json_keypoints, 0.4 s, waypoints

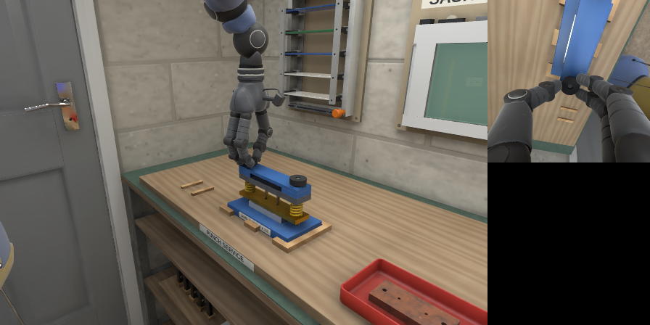R 698 147 922, -1 1 -100, -85 -53 0, 24, tips 0 -23 177, 15 22 178, -15 24 178. Camera 450 -556 1170, 29 90 -34, 95 -32 -2
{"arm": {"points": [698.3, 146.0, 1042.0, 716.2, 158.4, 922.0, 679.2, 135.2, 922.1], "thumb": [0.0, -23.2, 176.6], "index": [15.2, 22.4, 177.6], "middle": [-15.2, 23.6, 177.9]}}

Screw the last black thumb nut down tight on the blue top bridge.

{"arm": {"points": [698.4, 146.7, 1042.0, 711.8, 144.2, 921.9, 683.5, 149.8, 922.1], "thumb": [0.0, -14.2, 173.4], "index": [15.2, 16.2, 175.5], "middle": [-15.2, 16.4, 175.7]}}
